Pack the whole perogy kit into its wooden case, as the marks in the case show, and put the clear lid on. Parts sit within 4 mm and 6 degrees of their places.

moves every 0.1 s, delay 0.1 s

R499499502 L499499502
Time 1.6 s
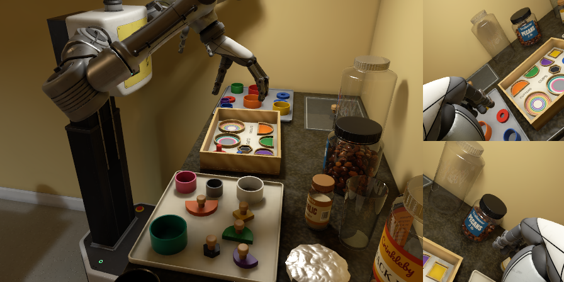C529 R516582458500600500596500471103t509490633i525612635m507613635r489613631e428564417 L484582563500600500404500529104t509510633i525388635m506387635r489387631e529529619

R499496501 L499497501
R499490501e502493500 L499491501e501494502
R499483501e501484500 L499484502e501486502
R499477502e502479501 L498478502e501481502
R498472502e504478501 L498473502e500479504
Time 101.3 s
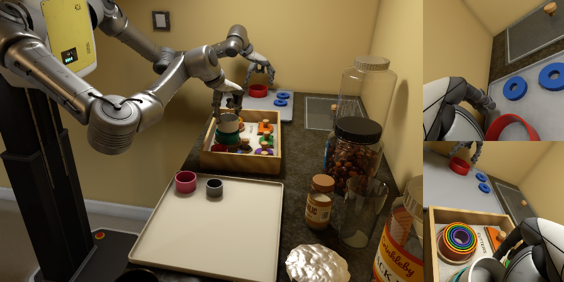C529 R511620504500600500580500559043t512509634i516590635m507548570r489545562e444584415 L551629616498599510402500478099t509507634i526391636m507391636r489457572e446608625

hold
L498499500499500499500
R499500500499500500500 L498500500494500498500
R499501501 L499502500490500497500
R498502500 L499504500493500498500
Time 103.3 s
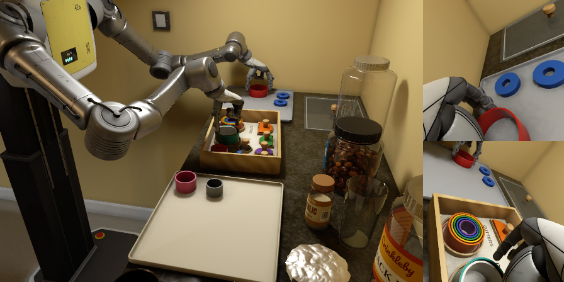C529 R511629504500600500580500559048t511506634i516594635m507548570r489545562e442588416 L551637615500600500402500478082t511497634i526399636m507398635r489457569e442611624

R497491495m500500507r500499506 L498489499500501500500t500494500r500500497
R494483489m500500506r500499505 L498479497500502500500t500493500i500502500r500500497
R487483474m500499504 L496470491500505500500t500493500r500500497
R480487459500501500500r500500502 L492465483500508500500t500493501r500499497
R476493451500502500500m500500501 L487468470500511500500t500494501
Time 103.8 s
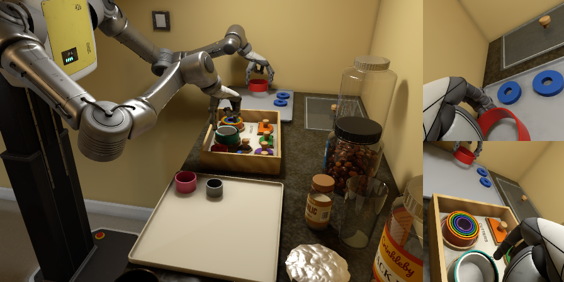C529 R508623497500600499581500559046t512508634i516594635m507547579r489543571e440586410 L550628613500600500401500484082t511497634i526400636m507399635r489457564e443609625

R476497449e469491459 L483475458500513500500t500493501r500499499
R476499450500501501500e467489460 L481486452500516500500t500493500r500498499
R476500451500502501500e464489463 L480494450500518500500t500493500
R477500451500502500500e462487465 L480498450499518501500t499493500
R477499451500502500500 L480499451499518501500t499494501
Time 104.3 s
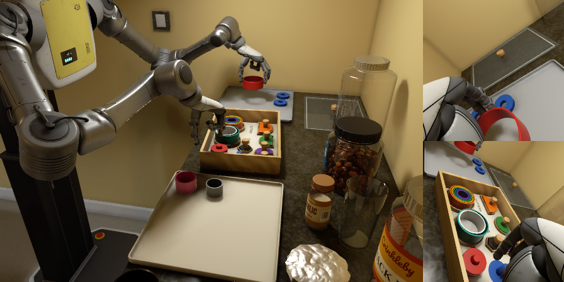C529 R495622470501600500583500556046t512508634i516594635m507547580r489544571e421582388 L541619590501600501401501512082t511497634i526400636m507399635r489454562e444610625

R476501451 L480500451499519501500t499494501
R476503452500501501500 L481499452499519500500t499493500
R479507456500501501500 L481499452499519500500t499493500
R482511462 L481500451500519500500t499493500
R489511476500501500500 L481500450500518501500t499493500
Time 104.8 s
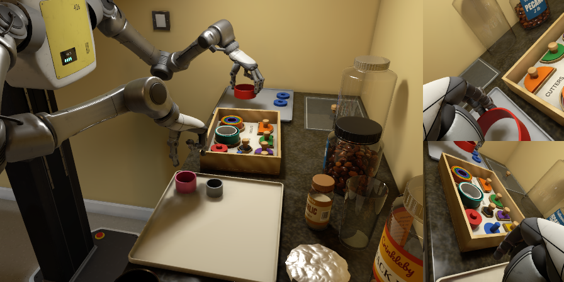C529 R482624445500600500584500554046t512508634i516594635m507547580r489544571e397572372 L530619564501600501411500546082t511497634i526400636m507399635r489454562e445612621

R495510490 L480500450499518501500t499493500
R498506498 L480501451499516500500t499493500
L480503451499514500500t499493501
L482507456499512500500t499493501
L484512463499510500500t499493501
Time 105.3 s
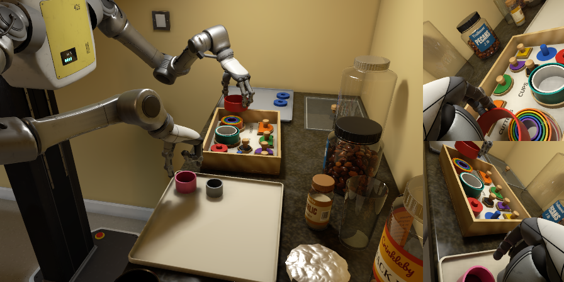C529 R480628440500600500584500554046t512508634i516594635m507547580r489544571e390571370 L519620537501600501429500570082t511497634i526400636m507399635r489454562e450613612

L490512478t499493500
L496510494t499493500
L499506501t499494500
Lt499494500
Lt499493500
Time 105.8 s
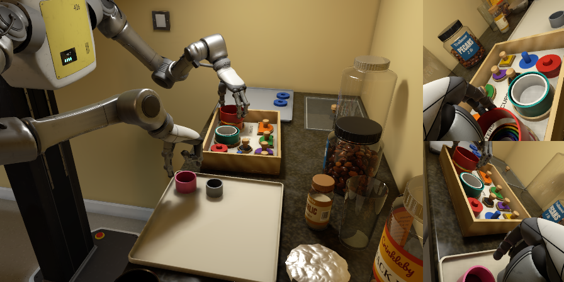C529 R480628440500600500584500554046t512508634i516594635m507547580r489544571e390571370 L516626529501600500433500575082t511497634i526400636m507399635r489454562e449616607

L499499501500501500500t499493500
Lt499493500
Lt499494500
Lt498494501
Lt498493501
R499499502 Lt498493501
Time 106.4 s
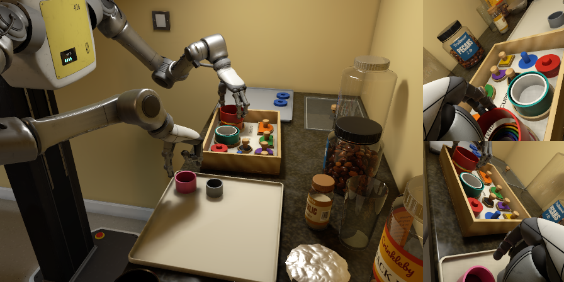C529 R480628440500600500584500554046t512508634i516594635m507547580r489544571e390571370 L516626529500600500434500575082t511498634i526400636m507399635r489454562e449616607

L500499502t499493500i500503501
R499499502 Lt498493500
L499499502t498493500
Lt498493500i500502500
Lt498493500
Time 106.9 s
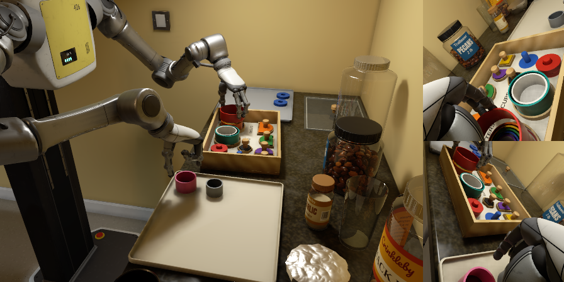C529 R480628440500600500584500554046t512508634i516594635m507547580r489544571e391572370 L516626529500600500434500575082t511498634i526400636m507399636r489454562e449616607

R499500501 L499500501t498493500
R499502501 L498501501499500501500t498493500
R498504502 L498502501t498493500
R498505502 L499502501t498493500
R499506501 L499504501t498493500
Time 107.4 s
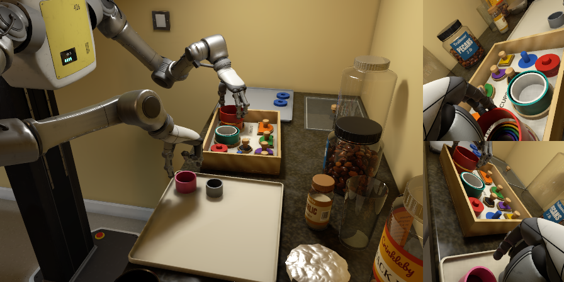C529 R480629441500600500584500554046t512508634i516594635m507547580r489544571e391573371 L515626529500600499434500575082t511498634i526400636m507399636r489454562e448616607

R499507501 L499506501t498493500
R499507501 L499509501t498493500
R499507501 L499511501t498493500
R499506500t500501500i500497500 L499511501t498493500
R499504500t501504500i500493500 L498511501t498493500
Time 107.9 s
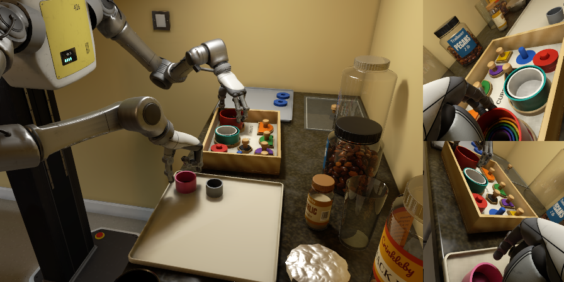C529 R480633441500600500584500554046t512508634i516594635m507547580r489544571e390575372 L516631530499600500434500575082t511497634i526400636m507399636r489454562e446617608

R499503501t501508500i500490500 L498511500500500500500t499496500i500501500m500503500
R499502501t501509500i500495500 L499509501t500499500i500501500m500501500
R499501501t501509500i500495500 L500505501t500501500i500499500m500499500
Rt499499500i500498500
R499500501t500502499i501493499m500500498r500500498 Lt500501500i500498500m500499500
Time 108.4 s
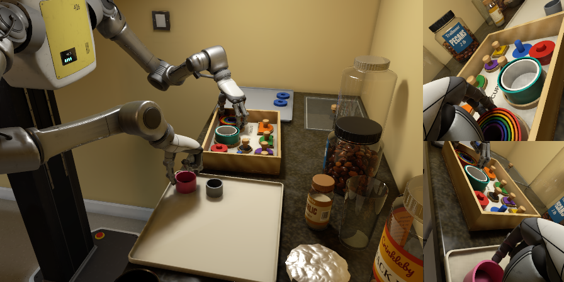C529 R480635441500600500584500554035t513515634i516586635m507547580r489544571e390576372 L515636530499600500434500575083t511499633i526400636m507398635r489454562e444619608

Rt500503499i501492499m500500496r500500497 L499499501t500501500m500498500
Rt500506499i501492499r500500497 Lt499504500i500496500m500496500
Rt500507500m500500497r500500497 Lt499505500r500501501
R499495500t500507500m500500497r500500497 L499495501m500498500r500502505
R499487500t500507500m500500497r500500497 L499487501t500501500r500501506
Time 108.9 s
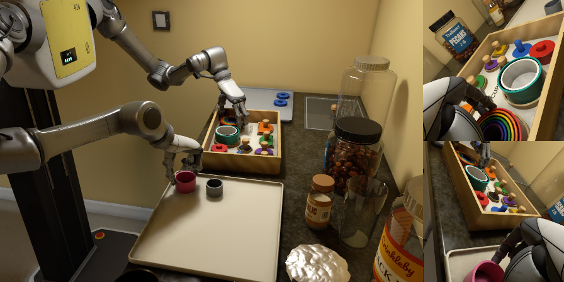C529 R480635441500600500584500554035t513514634i517584635m507547576r489544568e390577372 L515636530499600500434500575092t510503634i526395636m507394636r489454562e444619608

R500477503t500507500i500493500m500500497r500501497 L500479502t501495501i499502500m500503500r500501508
R501469507t500507500m500500497r500501497 L503472505t501491501i499506500m500506500
R506467515 L510472512500502500500t502489500i500508500m500509500e517487503
R513472530t500507499m500501498r500501498 L522480525500504500500t500501500i500499500m499500500
R519480542 L531489535500505500500t500497500i500501500m500503500r500500498
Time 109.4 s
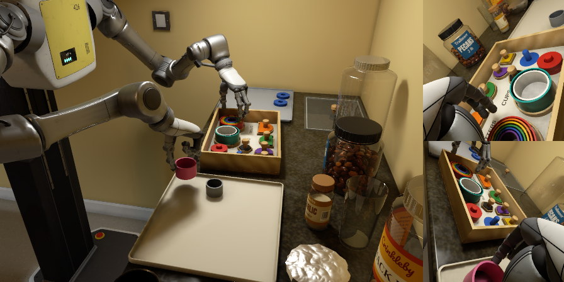C529 R481623443500600500584500554035t513514634i516583636m507547571r489545563e394571371 L518625532500600500435500576080t511496634i525401636m507400636r489456571e450615609

R521489548 L535495539500506500500t500499500r500501500
R521495549499501500500 L535498539500507500500t500498500m500505500r500500501
R521497548 L533498538500508500500t500498500i500503500m500504500r500500501
R520498548 L532498538500508499500t500498500
R520499548e540509537 L533498537500508499500i500503500
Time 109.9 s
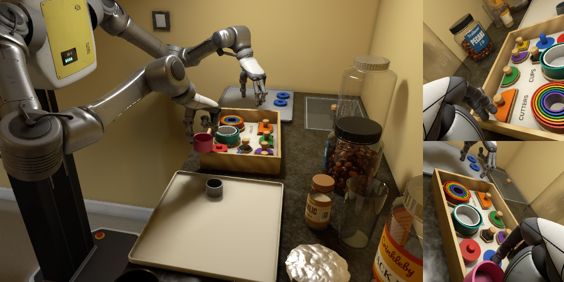C529 R493618468499600499585501553035t513514634i516583636m507548570r489545562e418579385 L537622551499600500445499583075t511495634i525402636m507404636r489457572e457603618

R520499548 L534498537500508499500t500501500i500499500
R521500547 L533499537500508499500t500496500i500501500m500503500r500500498
R520502546501501499500 L533500537500508499500t500499500m500501500r499500500
R518504543 L533500537500507499500i500499500m500501500r499500500
R514506534 L532503535501507499500t500495500i500502500m500502500r500500498
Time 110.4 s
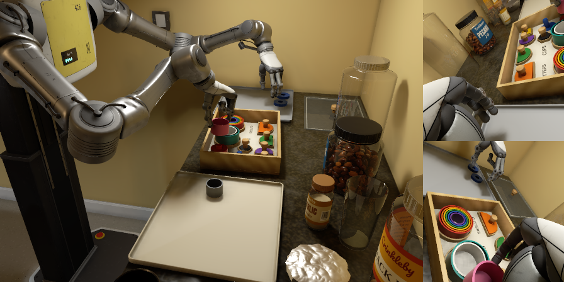C529 R506618494499600499585501552035t513514634i516584636m507548570r489545562e438583407 L556623572499600499459500591069t512491634i525404636m507407636r489457571e467590619

R508507520 L530510533501506499500t500501500i500501500m500499500r501500500
R503506508 L523516525501504499500t500499500i500500499m500500499
L511519513t500503500i500501500m500498500
L502518504502501499500i500501500
L498514500
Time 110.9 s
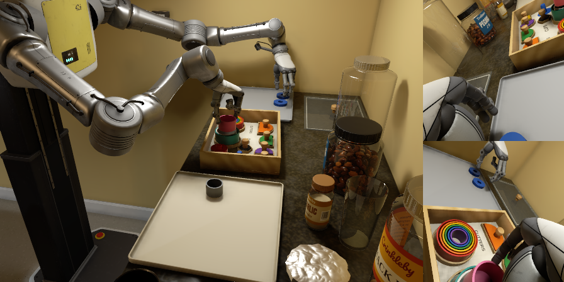C529 R511622505500600500585500552035t513514634i516584636m507548570r489545562e444586417 L571629587499600499468501595068t512491634i525405635m507407635r490457571e479577609

L497508500
hold
R499500499 L498499498500500500500
hold
hold
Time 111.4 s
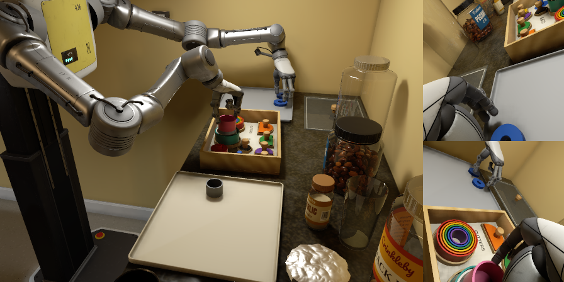C529 R511622505500600500585500552035t513514634i516584636m507548570r489545562e443586417 L572634588500600500468500595070t512492634i525406636m507406636r490457571e480577607

hold
hold
R498498498 L496498498
L496498497
L496498498
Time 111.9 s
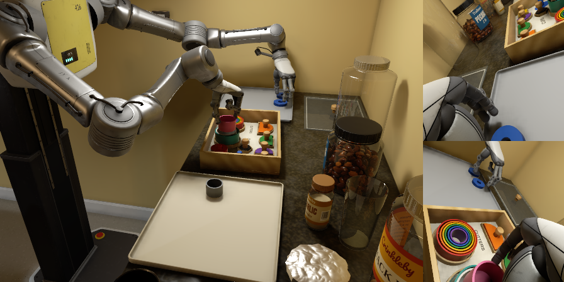C529 R511622504500600500585500552035t513514634i516584636m507548570r489545562e443586416 L571634587500600500468500595070t512492634i525406636m507406636r490457571e480577607

hold
hold
hold
R499500499 L497500499
R500501500 L497503499
R500502500501500499500 L497506499
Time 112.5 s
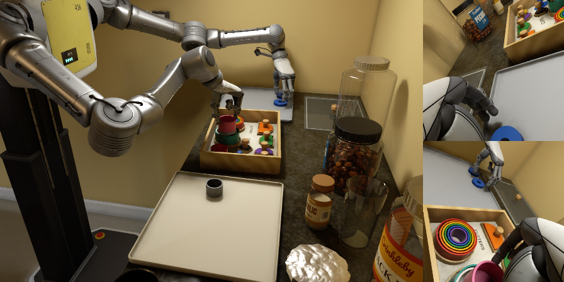C529 R511622504500600500585500552035t513514634i516584636m507548570r489545562e443586416 L571634587500600500468500595070t512492634i525406636m507406636r490457571e479578608

R499503499t500507500 L497508499
R498505499t500507500 L497508499
R498506499t500507500 L497507499i500501500m500502500
R499508499t500507499 L498505499t501497500i500504500m500505500
R499510499t500505499i501495499 L498504499t501494500i500508500m500509500
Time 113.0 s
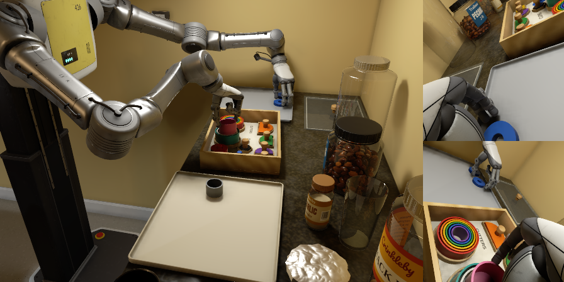C529 R511625504501600501585499552036t513514634i516583636m507548570r489545562e442588416 L571639587500600500468500595069t512492634i525406636m507407636r490457571e480579606

R499509499t500502500i500498500 L497503498t502491500i500510500m500510500
R498507500t500500501i500501500 L497502498t502490500i500504500m500505500
Rt500499500 Lt501497500i500504500m500505500
Ri500501500 Lt500501500i500501500m500502500
Rt500499500i500501500 Lt500497499i500504499m500504499r500500499
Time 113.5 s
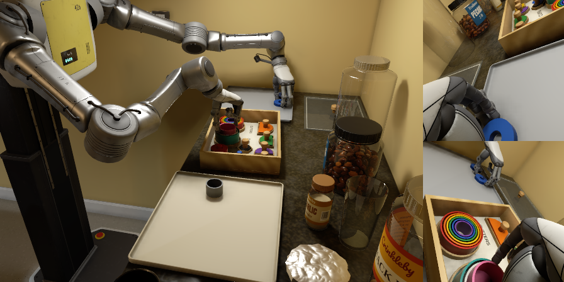C529 R511629504501600501585499552038t512512634i516585636m507548570r489545562e441590417 L571641587500600500468500595053t513485634i525416636m507414636r490457571e480578604

Rt500497500i500503500 Lt500494499m500504499r500500497
R499499499i500506500m500499503r500499503 Lt500493499i500504500m500506499
R499498498t500501500i500502500m500499506r500499506 L497498500t500493499r500500497
R498491494t500503500m500500506r500498507 L497490500t500493500r500500497
R497483487m500500506r500499506 L496480498
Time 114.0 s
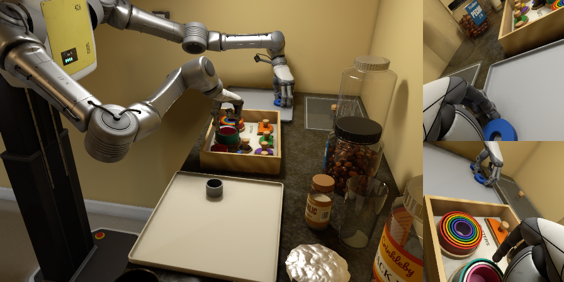C529 R511627504501600501585499552040t512512634i516589636m507547575r489544567e441590416 L571640587500600500468500595052t513485634i526417636m507416635r490457567e480579605

R494483470m500500504e494484475 L495470495500498500500t500492499i500504499r500500497
R491488454t500501500r500500502 L492465490500496500500
R490493446500499501500m500500502 L487468474500494500500t500492499r500499498
R490497444 L481476460500492500500
R492498445 L478486452500490500500
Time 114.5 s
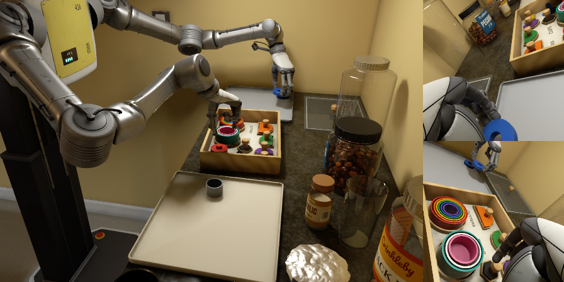C529 R508622483501600500585499553038t512513634i516588636m507547580r489543571e434584402 L567626580500600501462500592051t513485634i526418635m507416635r490456564e475582613

R492500446 L478494451499488500500t500493500i499503500r499499499
R492500447 L478498450499487500500
R491500446 L477499450499487500500t500492500r500499499
R491501446 L477499450499486500500
R491503447499499501500 L477500450500485500500
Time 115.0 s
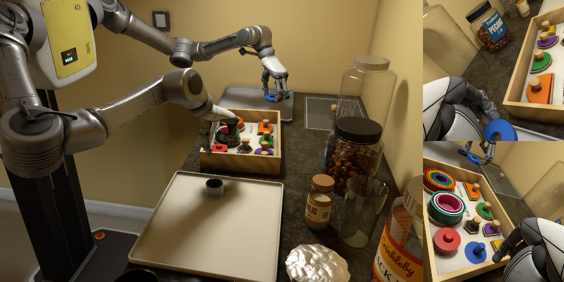C529 R503622454501600500585499553038t512513634i516588636m507547580r489543571e417576383 L555623553500600500441500581051t513485634i525418635m507417635r489455562e467596612

R492509452 L478499450500485500500e496522469
R493513460500500500500 L478499450500484500500
R495513476 L478500451500484501500
R498510491 L478500451500485500500
L478499452500485500500
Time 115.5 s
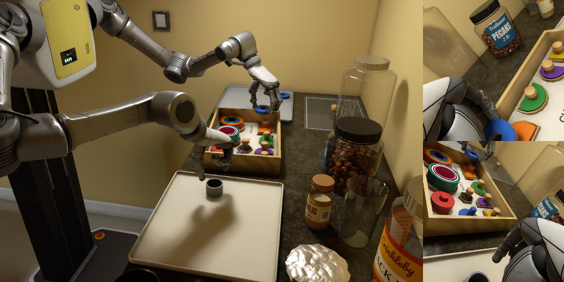C529 R499628434500600500584500554038t512513634i516588636m507547580r489543571e403571374 L543623526500600500420500559051t513485634i525418635m507416635r489454562e463607597

L478499452500485500500
R499499502 L478499452500485500500
L477499451500486500500
L477499451500487500500e501499460
L478500451500488500500e511489471
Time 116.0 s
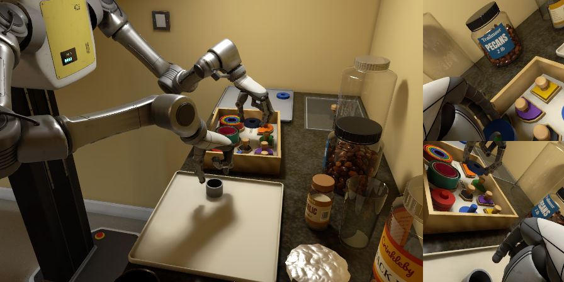C529 R499629433500600500584500554038t512513634i516588636m507547580r489543571e403571374 L530623499500600500406500535051t513485634i525418635m507416635r489454562e461613573

L478502453500489500500e517481477
L479504455500490500500e518478478
L482509462500492500500e515480480
L486514471500494500500e510486485
L492514485e504493492
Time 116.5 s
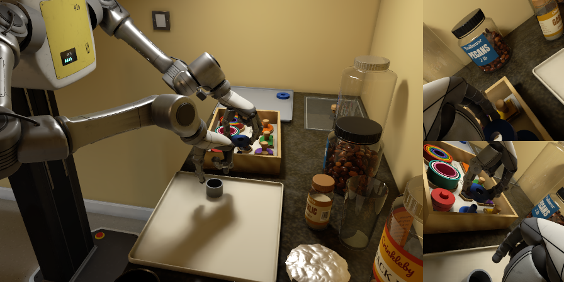C529 R499629433500600500584500554038t512513634i516588636m507547580r489543571e403571374 L520627474501600501401500516051t513485634i525418635m507416635r489454562e467605560

L497510497e500499499
L499505502
hold
hold
R499499500 L499499501499500500500
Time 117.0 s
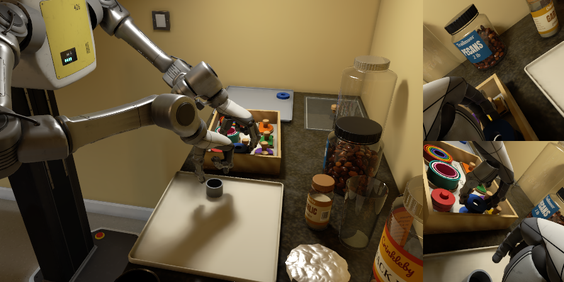C529 R499629434500600500584500554038t512513634i516588636m507547580r489543571e403571374 L518631472500600501401500515051t513485634i525418635m507416635r489454562e468604558

hold
hold
hold
R499499502 L500499502
R500499503 L501499504
R500499504
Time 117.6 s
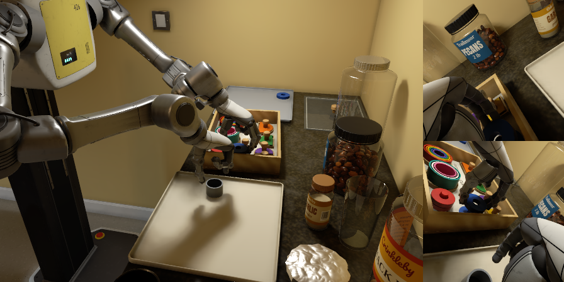C529 R499629434500600500584500554038t512513634i516588636m507547580r489543571e403571374 L519631472500600500401500515051t513485634i525418635m507416635r489454562e468604558

R499498503
hold
hold
R499501501 L500500501500500501500
R499503502 L502501501
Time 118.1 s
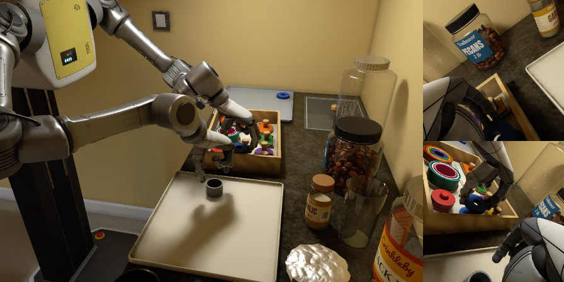C529 R500629434500600500584500554038t512513634i516588636m507547580r489543571e403572375 L519631472500600500401500515051t513485634i525418635m507416635r489454562e468604559

R499505502 L502502501
R498506502 L500502501
R498507501 L499504501
R499508501 L498506501
R499507502 L499508502
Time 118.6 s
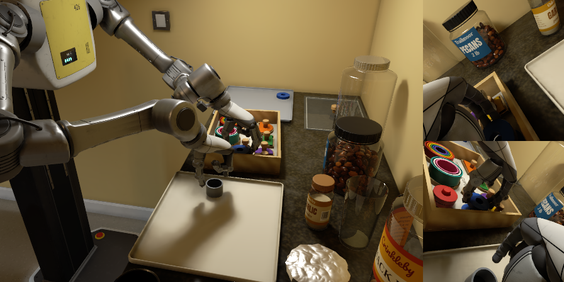C529 R499632434500600500584500554038t512513634i516588636m507547580r489543571e403573375 L520633472499600500401499515051t513485634i525418635m507416635r489454562e468604559

R499506502t500499500i500498500 L499510502
R499505501t500503500i500495500 L499511502
R499503501t501506500i500492500 L499510501t500494500i500502500m500503500
R499502501t501509500i500490500 L499508501t500498500i500501500m500501500
R499501501t501509500i500495500 L499505501t500501500i500499500m500500499
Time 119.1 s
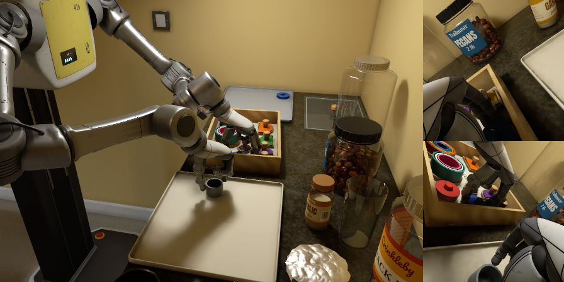C529 R499636434500600500584500554031t513517634i516582636m507547580r489543571e403576376 L520639472499600500401499515052t513485635i526417636m507416636r489454562e466606559

R499500501t500504500 L499502501m500499500
Rt499500499i500495499m500500499r500500499 Lt500501500i500499500m500499500
Rt499502499i501491498m500500496r500500497 Lt500501500i500498500m500499500
Rt500503499 Lt500503500i500496500m500496500
Rt500508499i501492499m500500497r500500497 Lt499505500i500491500m500492500r500501503
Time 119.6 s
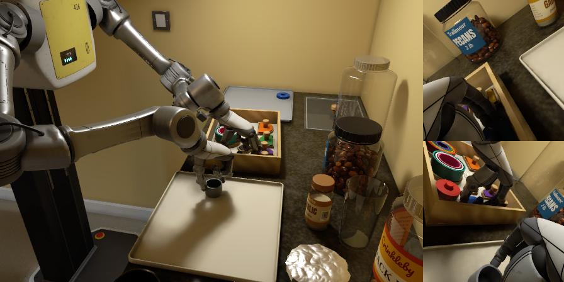C529 R499636434500600500584500554027t513519634i516577635m507547578r489543569e403576376 L519640472499600500401499515055t512487635i525416635m507415635r489454562e465607559

Rt500508499i500494499m500500497r500500497 L500498502t500503500i500490500m500492500r500501505
Rt500508499m500500497r500500497 L500490502t500501499i500491499m500493500r500501506
Rt500507499m500500497r500500497 L499481501t500501499i500496500r500501505
Rt500507499i501493499m500500497r500501497 L499472500t500502499i500499500r500501504e510489497
R499498501e504496500 L500467503t500502500e516482501
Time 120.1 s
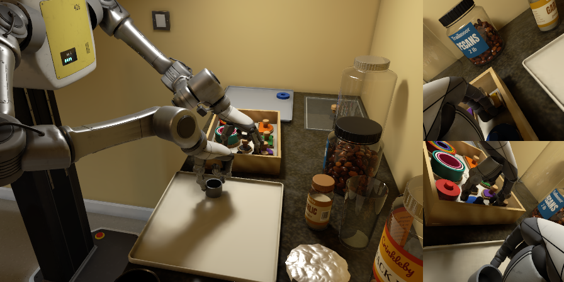C529 R499636434500600500584500554026t514520634i516577635m507547573r489543564e403576376 L520635472499600500401499515069t512491634i526405635m507405635r489456569e466606559

R499490502t500507499m500500497r500501498 L505469516500498500500i500501500e515484509
R500481503 L511475530500495501500m500501500e510490516
R500473509 L515484541500493501500e506496523
R501467517 L517492547500492500500e503499528
R503469530 L519497550500491500500e501500529
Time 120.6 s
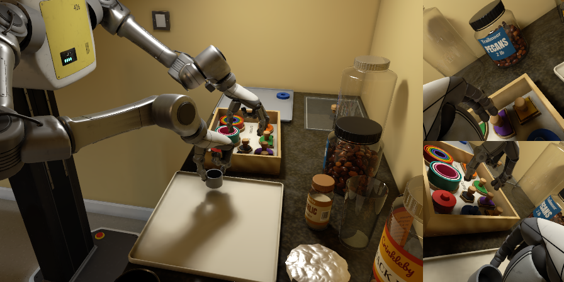C529 R500627436500600500584500554026t514520634i516577635m507547570r489545562e404572375 L525622486499600499400499507070t512492634i526406635m507406635r489457571e472600566

R505476542 L519499550500490500500e500500528
R507485549 L519500550501489500500
R507492551 L519500549501489500500
R507497552 L519499549501488500500
R506499552 L518499549501487499500
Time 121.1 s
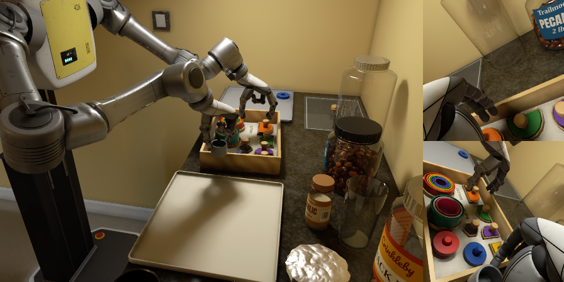C529 R504619460500600500585500553026t514520634i516577635m507547570r489545562e418573383 L537622512499600499401499487070t512492634i525406635m507406635r489457571e472601582

R506499552500501500500 L519499549500487499500e500495522
R506499553 L519499550500487500500e500494522
R507500553 L518499550501486500500e500494518
R507500551500500499500 L518499548501486500500e500494516
R505503547 L519499548501487499500
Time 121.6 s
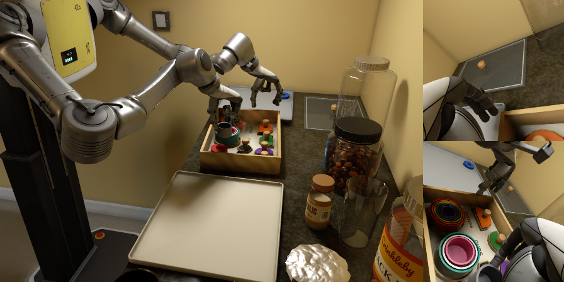C529 R509619488499600500585501553026t514520634i516577635m507547570r489545562e435581401 L548622539499600500407499462070t512492634i525406635m507406635r489457571e471599595

R505505542 L518499548501487499500
R502507528 L518499548500487500500
R500507514 L518499548500487500500
R499504504 L518498547501487499500e504489511
R499501500 L518498547501487499500e505487510
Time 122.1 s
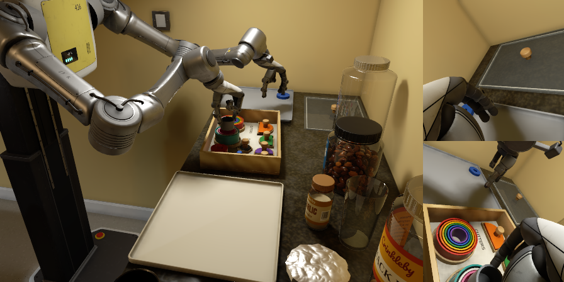C529 R511622505499600500585501553026t514520634i516577635m507547570r489545562e444585416 L560622566499600499420499441070t512492634i526406635m507406635r489457571e471596603

L518498547501488499500e505488507
L518499548501489499500e506488506
L518500547501490499500e507487504
L518501547500491499500e508486502
L517506545500492499500e508488499
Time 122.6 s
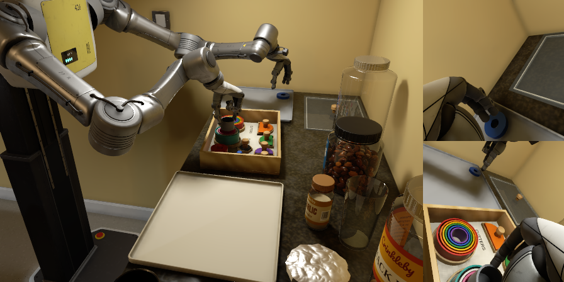C529 R512623505500600500585500553026t514520634i516577635m507547570r489545562e444586416 L571623593499600500434499425070t512492634i526406635m507406635r489457571e473590608

R498499499 L516512541501493499500e508490496
L510518527501495499500
L504521512501497499500
L500517502
L498510499
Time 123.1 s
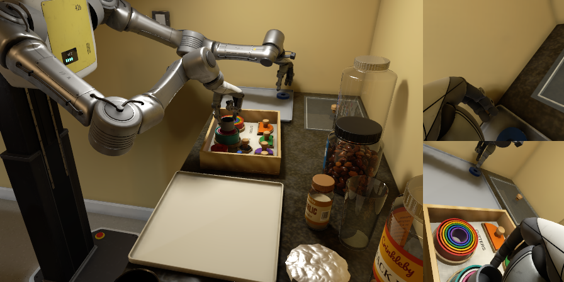C529 R511623505500600500585500553026t514520634i516577635m507547570r489545562e444586416 L578632608499600500442499418070t512492634i526406635m507406635r489457571e475586607

L497504498
hold
L499499499
L499499499
hold
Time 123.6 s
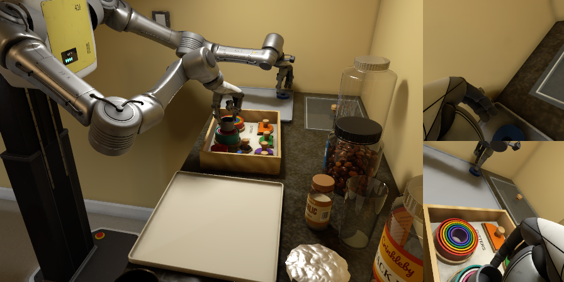C529 R511623505500600500585500553026t514520634i516577635m507547570r489545562e444586416 L578634608500600500442500418070t512492634i525406635m507406635r489457571e475588607

hold
R498499498 L498498498
R498499497 L497498497
L497498497
L498498498
hold
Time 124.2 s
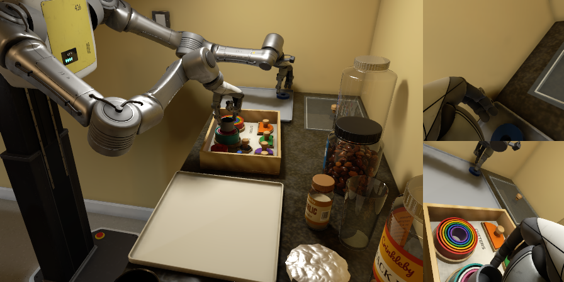C529 R511623504500600500585500553026t514520634i516577635m507547570r489545562e443586416 L578634607500600500442500418070t512492634i526406635m507406635r489457571e475588607

Rt500507499m500501500r500501500
Rt500507499
R499500499t500507499 L499500499
R500501500t500507499 L500502500
R500502500t500507499 L500505500
R499502499t500507499 L499508499
R499503499t500507499 L498508499
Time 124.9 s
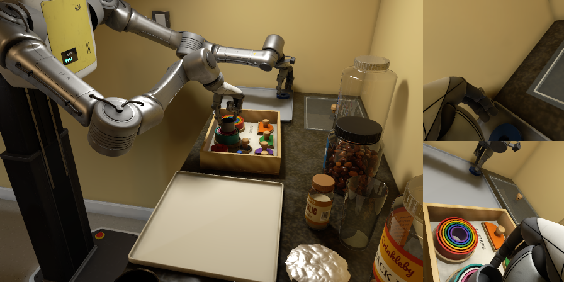C529 R512623504500600500585500553026t514520634i516577635m507548570r489546562e444586416 L578635607500600500442500419070t512492634i525406635m507406635r489457571e475588606

R498504499t500507499 L498507499t500499500i500501500m500501500
R498507499t500507499 L498506499t501495500i500505500m500504500
R499509499t500506499i501494499 L497506499t501492500i500508500m500508500
R499508499t500502500i500497500 L498504499t502490500i500510500m500510500
R498505500t500499500i500501500 L498502499t500498500i500501500m500501500
